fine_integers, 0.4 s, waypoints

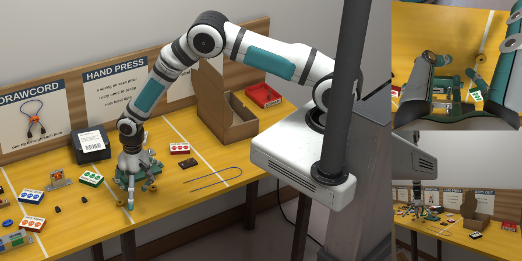R 576 274 52, 0 0 -100, 91 42 0, 39, tips 0 -28 147, 113 -37 129, 16 22 147, -16 22 146, -112 -36 130. Base. Camera -624 1204 1370, 57 -57 -59, -71 -71 0
57562,27443,5169,16862,26475,-52,3945,0,-2796,14653,11272,-3657,12911,1645,2206,14663,-1633,2237,14624,-11231,-3610,12951,0,0,0

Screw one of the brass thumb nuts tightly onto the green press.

57707,28733,5152,16864,26476,-54,4003,0,-2814,14701,11250,-3643,12924,1679,2232,14678,-1659,2243,14646,-11289,-3618,12894,13,-23,-4
